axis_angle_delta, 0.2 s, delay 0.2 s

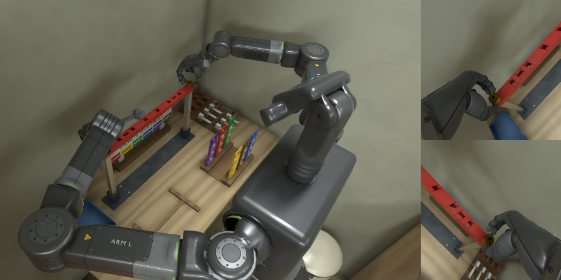R 543 -352 316, -1 -1 -100, 97 25 -1, 31, tips 15 24 124, 24 70 125, 7 70 125, -10 41 62, -22 39 57. L 539 81 316, 0 -1 -100, -96 27 0, 31, tips 15 -24 124, 24 -69 125, 7 -70 126, -10 -40 63, -22 -40 56. Base. Camera -45 472 1127, 32 -59 -74, -80 -59 11

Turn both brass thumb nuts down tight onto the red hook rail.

right position: 0.2 -0.1 0.0; rotation: 0.00 0.00 1.00 40.2; gripper: 3.1; thumb: 0.0 -0.1 0.0; index: 0.0 0.0 0.0; middle: 0.0 -0.1 0.0; ring: 0.0 0.0 0.3; little: 0.1 0.0 0.2
left position: 0.1 -0.1 -0.1; rotation: 0.00 0.00 1.00 40.7; gripper: 3.0; thumb: -0.1 0.0 0.0; index: -0.1 -0.1 0.0; middle: -0.1 0.1 0.0; ring: 0.0 0.0 0.3; little: 0.0 0.0 0.2
base: 0.0 0.0 0.0
